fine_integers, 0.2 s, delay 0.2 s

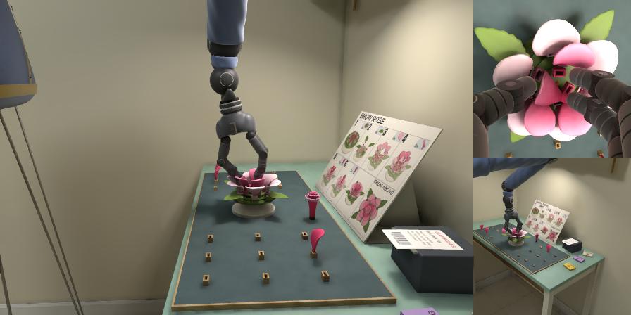R 719 -94 918, 21 -8 -98, 87 -43 22, 34, tips 0 -29 177, 15 28 178, -15 28 178. Base. Camera 435 -926 1174, 28 93 -23, 96 -29 -2
71868,-9414,91792,25103,15649,2029,3438,0,-2901,17653,1517,2776,17819,-1517,2799,17814,0,0,0

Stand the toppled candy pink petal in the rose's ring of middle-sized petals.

72019,-9507,91614,25099,15654,2037,2417,0,-2398,17652,1517,2276,17819,-1517,2299,17815,-3,3,-1
